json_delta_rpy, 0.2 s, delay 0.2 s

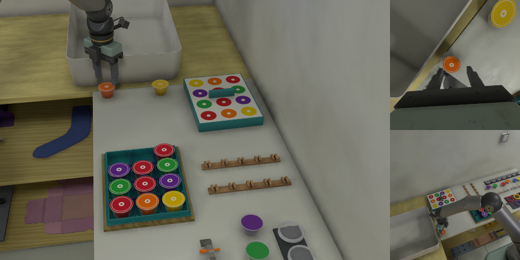R 427 400 73, 0 0 -100, 71 -71 0, 57. Camera 471 -909 843, 14 79 -60, 99 -17 1

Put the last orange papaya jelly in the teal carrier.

{"arm": {"position": {"x": -0.1, "y": 0.4, "z": -1.4}}}
